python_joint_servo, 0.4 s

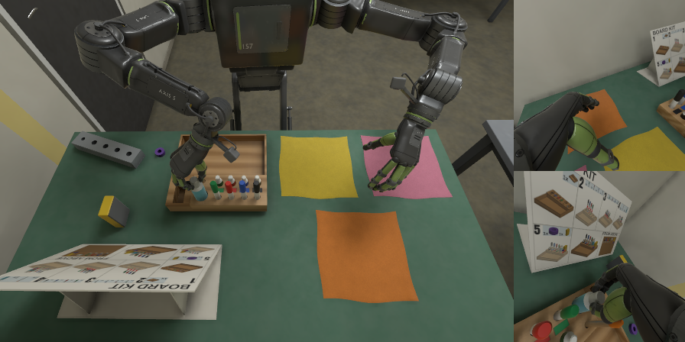R joints 106 32 -114 102 70 -96 127, 513 -210 141, 0 -3 -100, 52 -85 3, 17, tips 15 29 125, 24 60 125, 6 61 126, -10 43 56, -22 42 51. L joints 77 69 -71 102 -88 53 -147, 522 258 203, -5 -46 -89, -99 11 0, 96, tips 15 12 123, 21 -106 124, 4 -106 125, -13 -107 122, -28 -104 102. Torso joints 395. Base. Camera 858 -33 760, -51 0 -86, 4 100 -2
right.servo_j([1.847, 0.553, -1.996, 1.781, 1.217, -1.675, 2.223])
right.gripper.move(0.017)
right.move_thumb(0.015, 0.029, 0.125)
right.move_index(0.024, 0.060, 0.125)
right.move_middle(0.006, 0.061, 0.126)
right.move_ring(-0.010, 0.043, 0.056)
right.move_little(-0.022, 0.042, 0.051)
left.servo_j([1.347, 1.200, -1.235, 1.777, -1.533, 0.929, -2.560])
left.gripper.move(0.096)
left.move_thumb(0.015, 0.012, 0.123)
left.move_index(0.021, -0.106, 0.124)
left.move_middle(0.004, -0.106, 0.125)
left.move_ring(-0.013, -0.107, 0.122)
left.move_little(-0.028, -0.104, 0.102)
torso.move(0.395)
base.move(0.000, 0.000, 0.000)

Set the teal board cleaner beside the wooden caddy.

right.servo_j([1.856, 0.545, -2.012, 1.779, 1.225, -1.663, 2.229])
right.gripper.move(0.033)
right.move_thumb(0.015, 0.020, 0.124)
right.move_index(0.024, 0.070, 0.124)
right.move_middle(0.007, 0.072, 0.125)
right.move_ring(-0.010, 0.041, 0.060)
right.move_little(-0.022, 0.041, 0.055)
left.servo_j([1.345, 1.200, -1.236, 1.776, -1.534, 0.926, -2.561])
torso.move(0.397)
